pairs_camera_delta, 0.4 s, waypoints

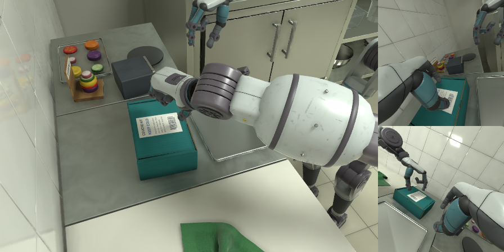R 37 -253 930, -26 86 43, -81 5 -58, 28, tips 22 24 153, 22 92 154, 9 54 92. L -49 -54 802, -13 43 89, 75 63 -20, 37, tips 22 -17 154, 22 -94 155, 8 -55 93. Base. Camera 670, -1 -71 -71

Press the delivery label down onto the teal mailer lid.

R: position x=+1 y=+1 z=+0 rotation rx=+0.1 ry=+0.0 rz=+0.0 grip=+6 thumb thumb_x=+0 thumb_y=-3 thumb_z=+0 index index_x=+0 index_y=+3 index_z=+0 middle middle_x=-1 middle_y=+0 middle_z=+1 | L: position x=+63 y=+22 z=-60 rotation rx=+0.6 ry=-5.4 rz=-5.2 grip=-3 thumb thumb_x=+0 thumb_y=-3 thumb_z=+0 index index_x=+0 index_y=-2 index_z=+0 middle middle_x=+0 middle_y=+0 middle_z=+0 | base forward=+0 left=+0 turn_left=+0.0
